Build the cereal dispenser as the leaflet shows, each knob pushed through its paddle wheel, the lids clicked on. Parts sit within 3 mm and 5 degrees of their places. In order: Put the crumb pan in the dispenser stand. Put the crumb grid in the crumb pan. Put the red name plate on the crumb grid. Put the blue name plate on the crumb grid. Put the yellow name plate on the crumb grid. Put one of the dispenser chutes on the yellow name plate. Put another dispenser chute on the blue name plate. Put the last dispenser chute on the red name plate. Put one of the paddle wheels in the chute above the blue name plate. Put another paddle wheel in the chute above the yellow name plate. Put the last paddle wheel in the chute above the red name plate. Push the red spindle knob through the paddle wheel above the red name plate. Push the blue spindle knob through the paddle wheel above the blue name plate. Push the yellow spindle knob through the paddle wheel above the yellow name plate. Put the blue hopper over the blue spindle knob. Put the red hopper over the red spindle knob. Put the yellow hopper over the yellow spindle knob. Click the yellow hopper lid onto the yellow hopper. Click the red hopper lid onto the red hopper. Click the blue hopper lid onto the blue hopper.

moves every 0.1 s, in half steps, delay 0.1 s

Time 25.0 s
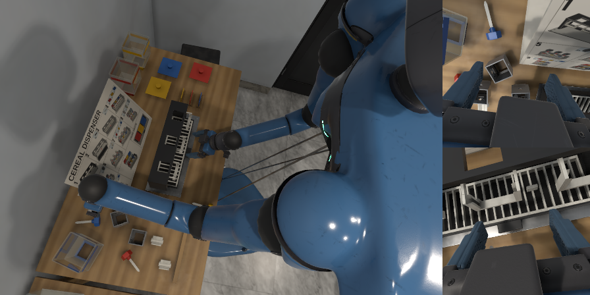C567 R517775358437576516526501596094e626698362 L437748287486599503525500597094e522700265

R521436607485554473460
R499450616480566473460
R482462622477578474460
R479474625473588475460
R481488625467590477500
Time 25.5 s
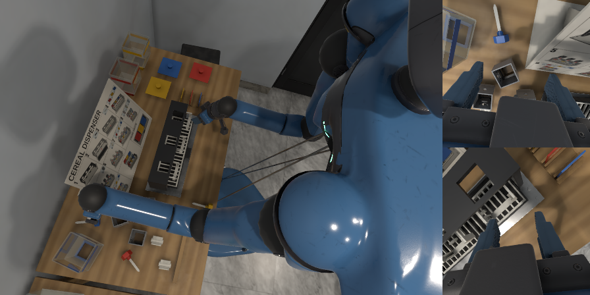C567 R520759390473593526579506561050e608703351 L436751283484599504522500598094e523700264

R483512620466586482500
R483534613468578486500
R485550598472566491500
R485556581477552495500
R490560552486532496500
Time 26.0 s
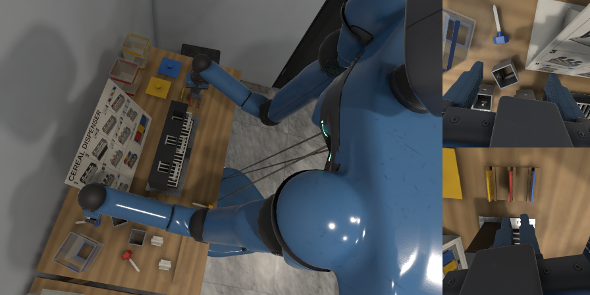C567 R516765418498600506600502497014e581703366 L436751284484599504522500598094e523700264

R496556525495516497500
R498534507
hold
R499498498501500502500
hold
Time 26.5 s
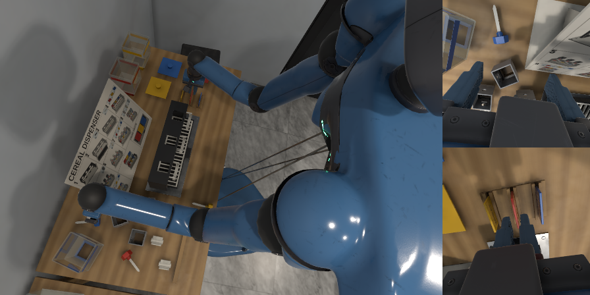C567 R514777425500600500598500481014e573700374 L436751284484599504522500598094e523700264

hold
R499518503
R499536503502498499500
R498536501
R499530498
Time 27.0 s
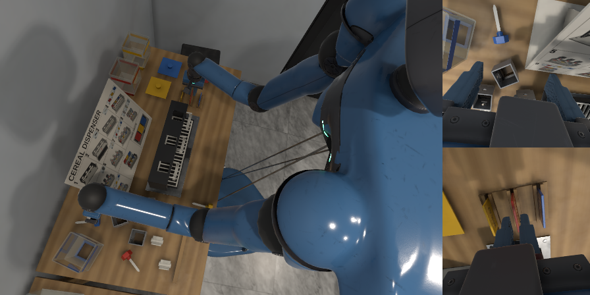C567 R514781425500600500598500481014e572699375 L436751284484599504522500598094e523700264

R500528500
R500526500
R500516500
hold
hold
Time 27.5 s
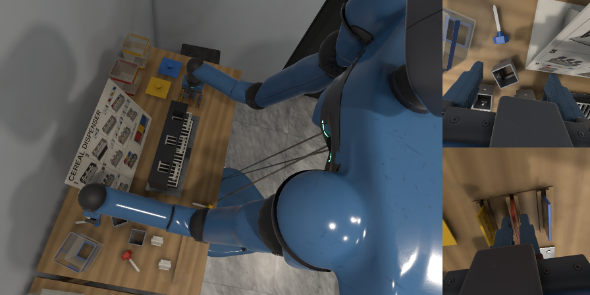C567 R514788425500600500598500482014e570698377 L436751284484599504522500598094e523700264

hold
R502498499500500500486
hold
R500500500
hold
R500494500
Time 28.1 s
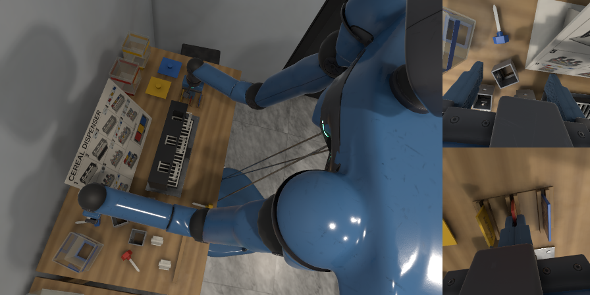C567 R514788425500600500598500482003e570698377 L436751284484599504522500598094e523700264

R502468499
R505438496
R518422485
R533418468
R538420443
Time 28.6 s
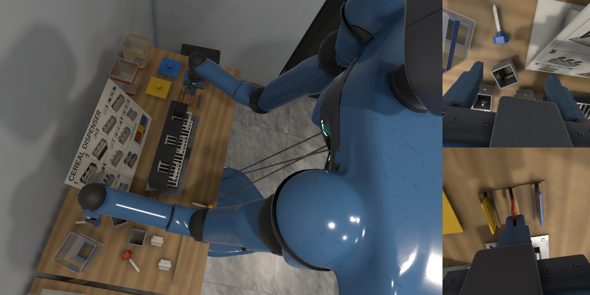C567 R517774423500600501598501482003e578702370 L436751284484599504522500598094e523700264

R533424421
R520436403
R505450389
R494462382497500499500
R488468382
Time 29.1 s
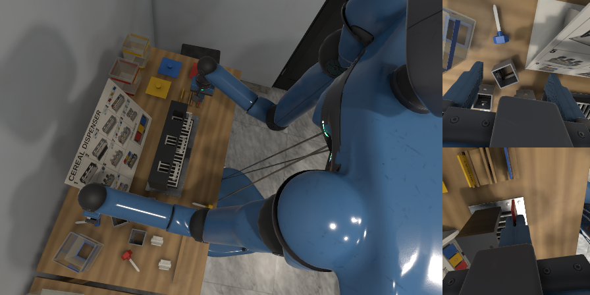C567 R522756398500600501598500482003e592704357 L436751284484599504522500598094e523700264

R481474380
R476480379
R472486379
R465492379
R462498380
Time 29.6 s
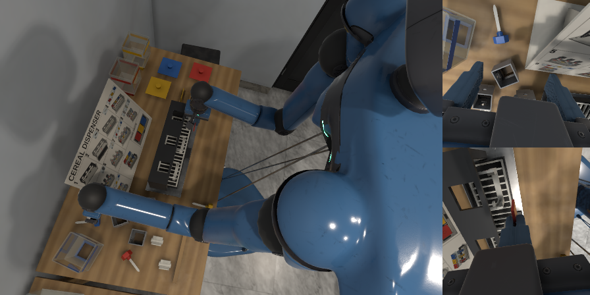C567 R516750365500600501598500482003e593704356 L436751284484599504522500598094e523700264

R458502383498502501500
R454504383
R455506384
R460510400
R469516420
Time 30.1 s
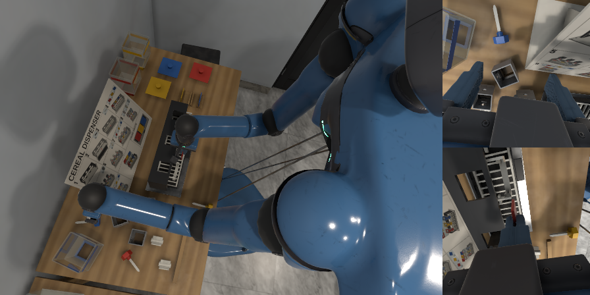C567 R504752333500600501598500481003e579703352 L436751284484599504522500598094e523700264

R480528448
R489534474498502501500
R497524491
hold
R500500500
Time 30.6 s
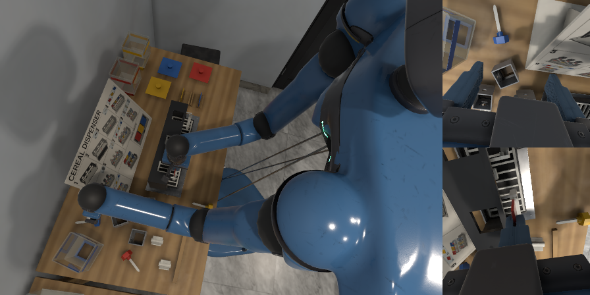C567 R500758324500600500598500480003e576702350 L436751284484599504522500598094e523700264

hold
R499500498498498501500
R499506498488498502500
R502512499479496505500
R501512504482496504500
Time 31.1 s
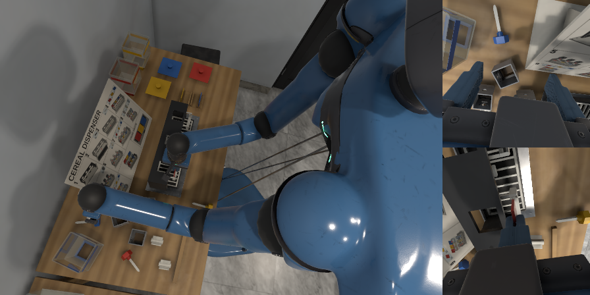C567 R500759323499600494598500482003e576702350 L436751284484599504522500598094e523700264

R503510508496500501500
R501514502508500499500
R501522496514500497500
R499524496516500497500
R499522498512500498500
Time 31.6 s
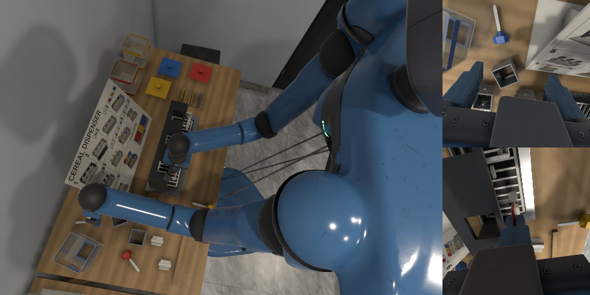C567 R500764323499600497598500483003e576702350 L436751284484599504522500598094e523700264

R499518498508500499500
R500514500
R500508500
hold
hold
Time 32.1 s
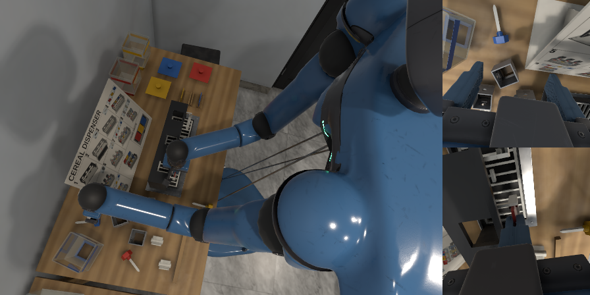C567 R500767323500600501598500483003e575702349 L436751284483599504522500598094e523700264

hold
R500500500
hold
hold
hold
R500500500500500500511
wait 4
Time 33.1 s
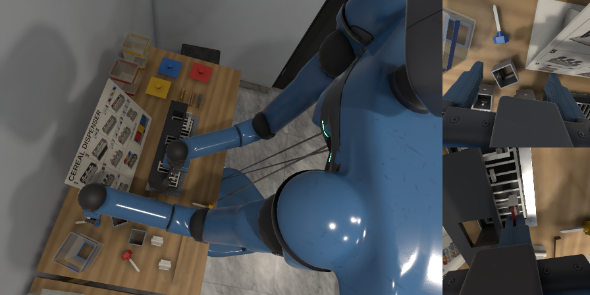C567 R500767323500600501598500483011e575702349 L436751284484599504522500598094e523700264

hold
R500490500
R501464502
R505448509
R511454526
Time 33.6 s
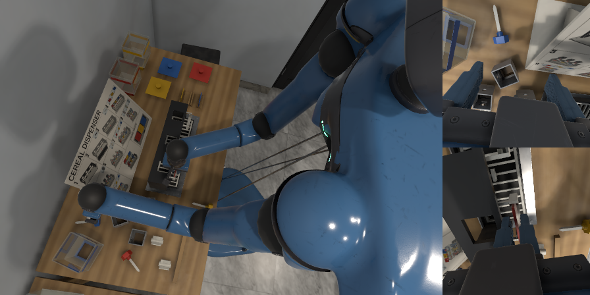C567 R500764323500600501598500483014e576702350 L436751284484599504522500598094e523700264

R517464549497500499500
R524470578496502499500
R528476602496502499500
R530488614496500499500
R529500617496498499500
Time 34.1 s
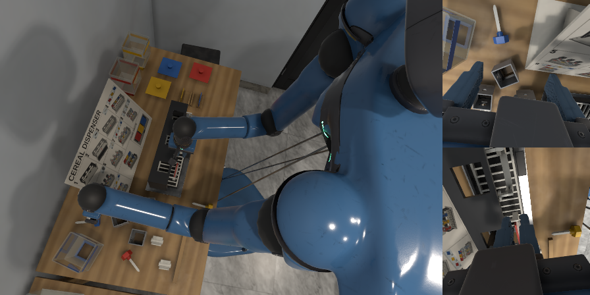C567 R506753344500600497598500482014e586704355 L436751284484599504522500598094e523700264

R529510617494498502500
R529514617494500502500
R531518616496500501500
R531520616496500499500
R531524616496500499500
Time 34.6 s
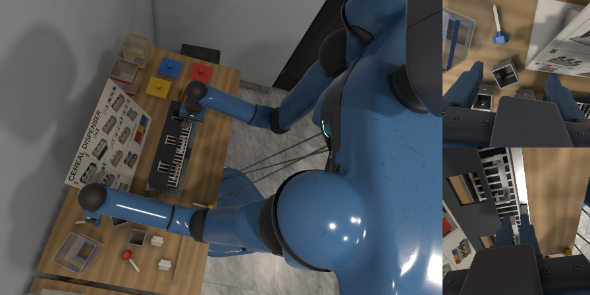C567 R514757376498600491598500483014e591704357 L436751284484599504522500598094e523700264

R529526617496500501500
R526528616494500502500
R526530616494500500500
R526532614494500500500
R523534606494502500500
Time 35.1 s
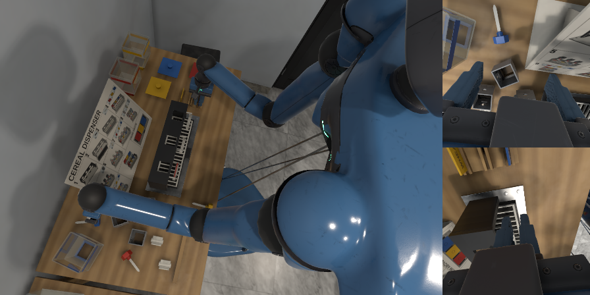C567 R521763404497599484598500483014e585703363 L436751284484599504522500598094e523700264

R517538589496502501500
R512542561498500501500
R506546532498500501500
R503540509
R501522502
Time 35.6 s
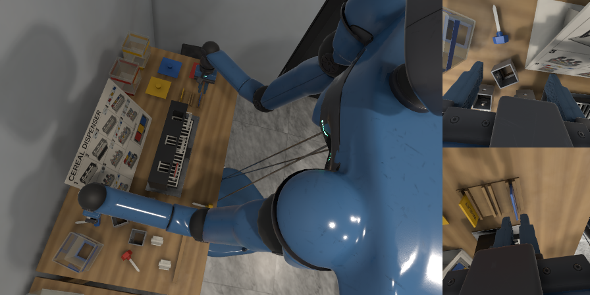C567 R526774425496598479598500482014e578700376 L436751284484599504522500598094e523700264

hold
hold
R497516497
R496532495
R496534495
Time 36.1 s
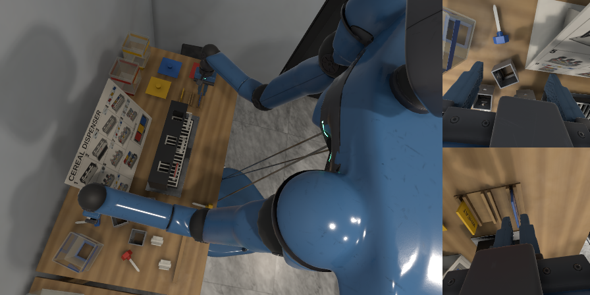C567 R526780424496598479598500482014e576700378 L436751284484599504522500598094e523700264

R498530494
R499528492
R500524494
R499514496
hold
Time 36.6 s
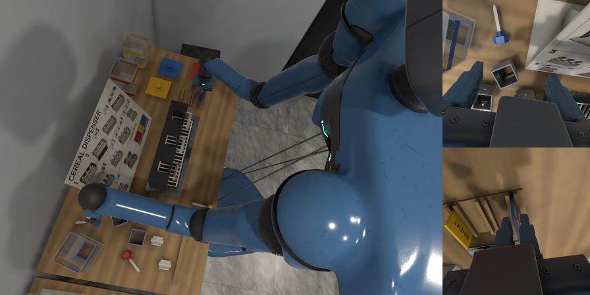C567 R525787423496598479598500482014e575699379 L436751284484599504522500598094e523700264

hold
hold
R500500500502500499486
hold
R502500499500500500500
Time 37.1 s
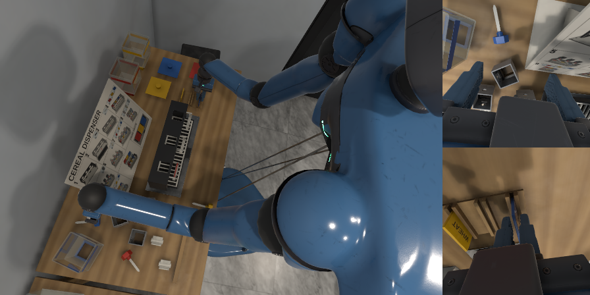C567 R525788423497598480598500482014e575699379 L436751284484599504522500598094e523700264

hold
hold
R500498500
R500494500
R499466498
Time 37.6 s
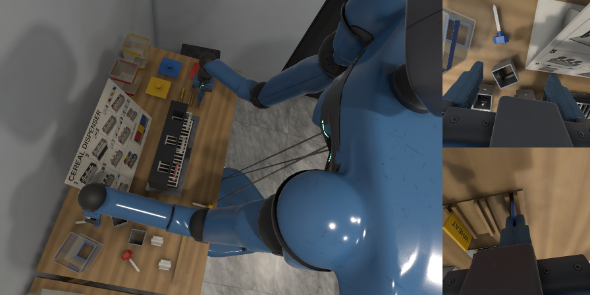C567 R525787423496598480598500482003e575699378 L436751284484599504522500598094e523700264

R497434491
R491420467
R483420444
R478418423
R474416410
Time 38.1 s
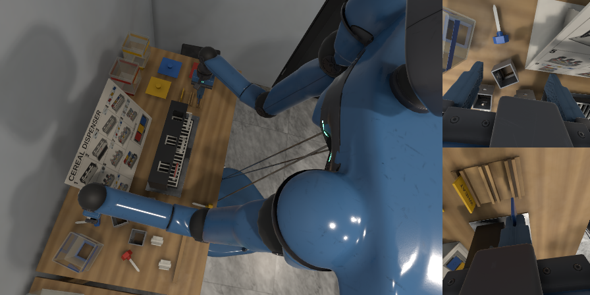C567 R522767412496598481598500482003e582702368 L436751284484599504522500598094e523700264

R470426398498502501500
R467440395
R467464403
R472488417
R481514445
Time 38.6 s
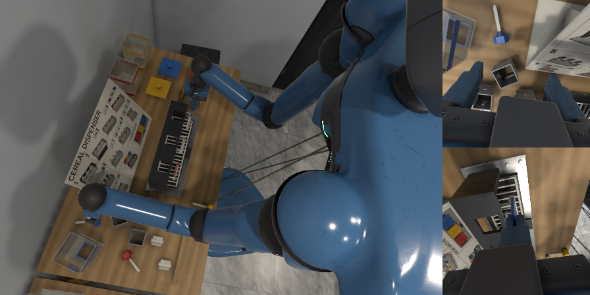C567 R513754386496598481598500481003e586704360 L436751284484599504522500598094e523700264

R490530472
R496522489
hold
R500500500
hold
R499500498502500499500
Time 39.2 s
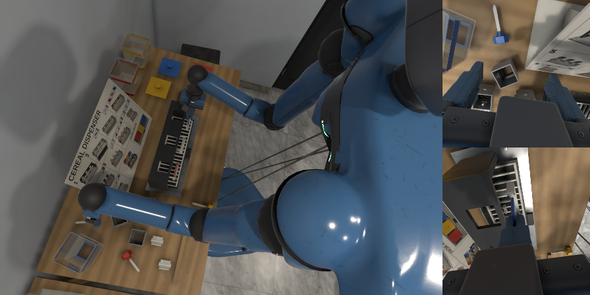C567 R512758382496598480598500481003e587704360 L436751284484599504522500598094e523700264

R497506499514500497500
R497510497524498496500
R498510494518498496500
R500510494504500499500
R499514498492502503500
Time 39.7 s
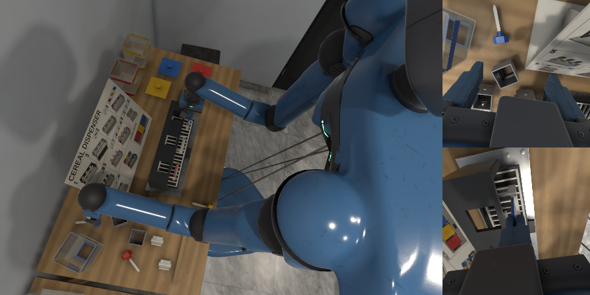C567 R511760381499600492598500482003e587704359 L436751284484599504522500598094e523700264

R501522502484500503500
R501526502484500503500
R500524500486500503500
R500518500
R502514499
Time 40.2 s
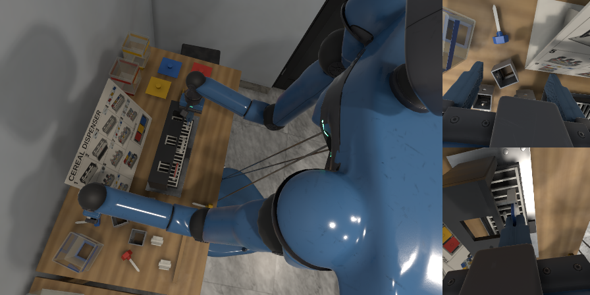C567 R511766382496598480598500481003e586704360 L436751284484599504522500598094e523700264

R502508499498500501500
hold
R500500500500500500500
hold
R500500500500500500511
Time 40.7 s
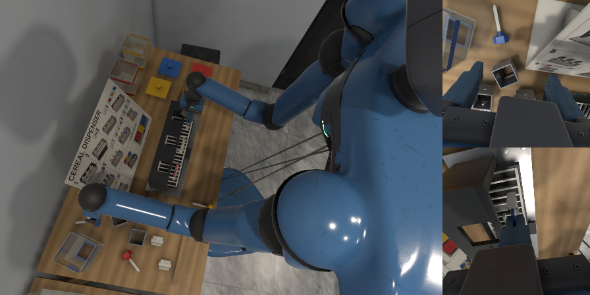C567 R511767382496598480598500481003e586704360 L436751284484599504522500598094e523700264

hold
hold
hold
R500494500
R502470506500498500500
